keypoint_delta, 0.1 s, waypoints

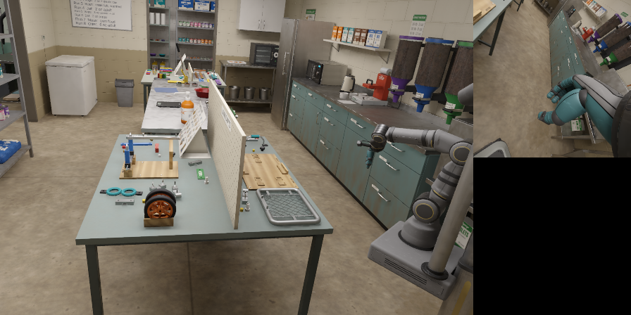R 672 599 1472, 0 100 0, 35 0 94, 31, tips 13 17 105, 18 61 105, 3 61 105. Base. Camera 831, 3 38 92, 100 -8 0

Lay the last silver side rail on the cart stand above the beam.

R500500500498500495501500503t500500500m500500500 B535425581
